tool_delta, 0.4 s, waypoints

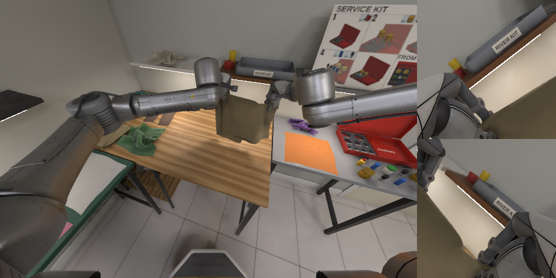R 254 317 515, -1 94 33, 1 -33 94, 3, tips 16 37 135, 26 55 136, 7 57 138, -11 54 132. L 75 317 586, 12 94 31, -36 33 -87, 3, tips 16 -37 135, 26 -57 137, 1 -56 137, -11 -52 132. Base. Head 0 45. Camera 612, 0 71 70, 100 0 0

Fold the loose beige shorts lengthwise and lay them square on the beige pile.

R504503458490500498497t507547475i491472485m498482490r500497499 L499498457510500500497t507454475i492528485m504516491r500500500 B500500500 E500500
